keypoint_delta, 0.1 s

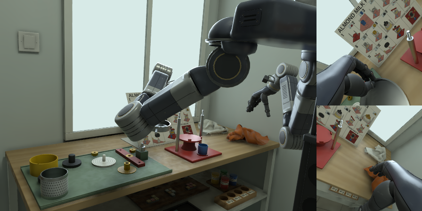R 503 230 1231, 0 100 0, -49 0 87, 96, tips 15 -12 123, 21 106 124, 4 106 125, -13 107 122, -28 104 102. L -8 261 1098, -1 100 0, 34 0 -94, 0, tips 16 -42 124, 23 -53 125, 6 -52 125, -10 -42 56, -22 -42 51. Base. Camera 452, 1 18 98, 100 -6 0

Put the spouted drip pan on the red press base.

R500500500 L529468535503500501498500499t509451464i494524486m497525482r500500500l501500500 B500500500
